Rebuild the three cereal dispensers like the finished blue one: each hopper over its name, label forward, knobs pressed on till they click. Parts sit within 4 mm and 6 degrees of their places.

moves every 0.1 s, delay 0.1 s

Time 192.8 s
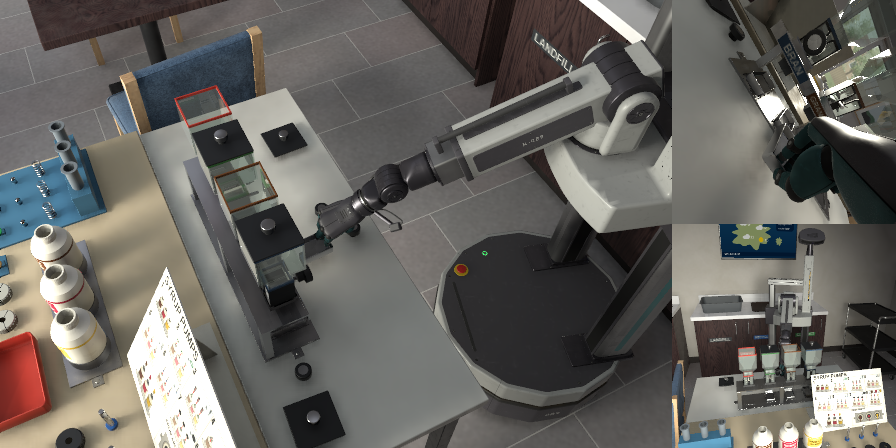C553 R490814482470593522417486446000t514542621i523555621m505554623r492529564l483531556e546760494

R468497552
R467499551
R466499550501499501500
R466500549
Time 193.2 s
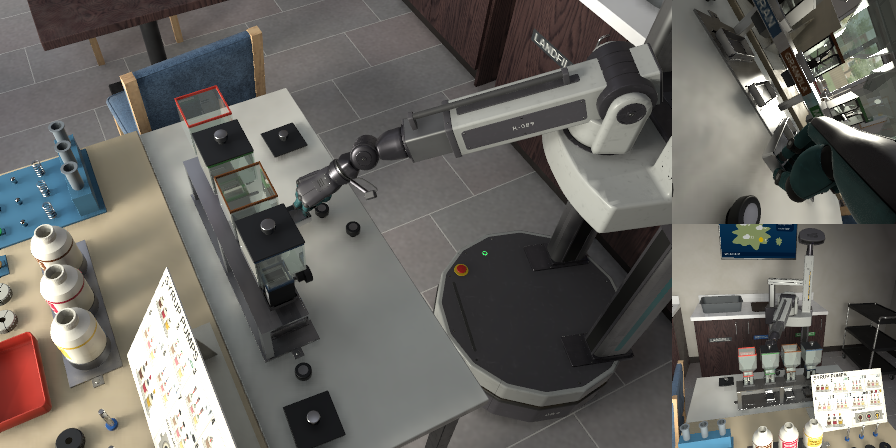C553 R478814501470593522417486446000t514541621i523555621m505554623r492529564l483531556e536760508

R465501549t501518492i498492497r500500499
R464503545
R465506539
R471510525
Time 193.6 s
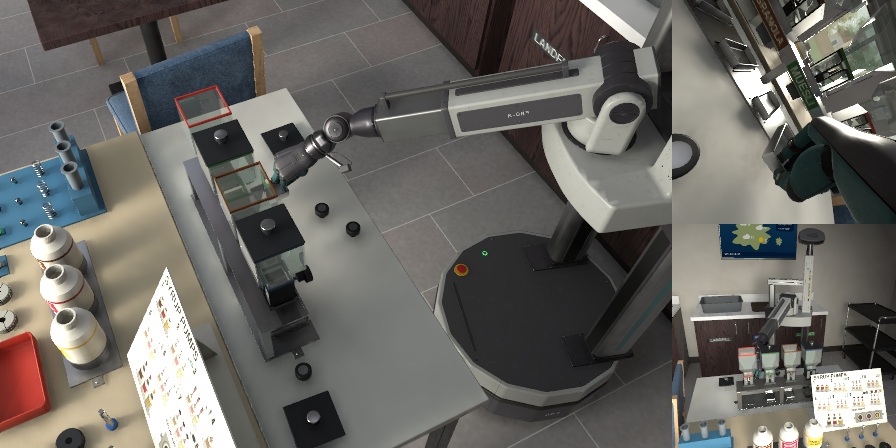C553 R461815524470593522418486445000t514542621i523555621m505554623r492529564l483531556e517762529

R478512513
R488508504
hold
hold
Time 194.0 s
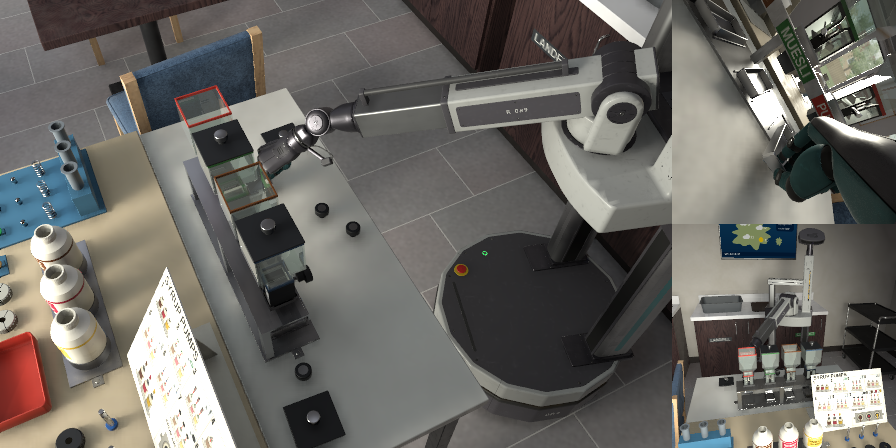C553 R453818529470593522418486445000t514542621i523555621m505554623r492529564l483531556e512765532

hold
hold
R500501499
hold
